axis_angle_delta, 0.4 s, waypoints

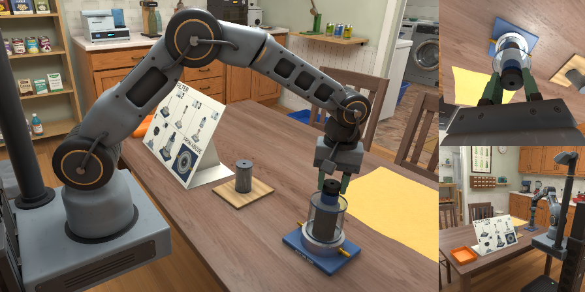R 528 -237 947, 0 0 -100, -63 78 1, 38. Base. Camera -29 -635 1358, 48 76 -45, 85 -53 0

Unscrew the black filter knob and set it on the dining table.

position: 0.1 0.1 0.3; rotation: 0.00 -0.02 1.00 54.4; gripper: 0.0
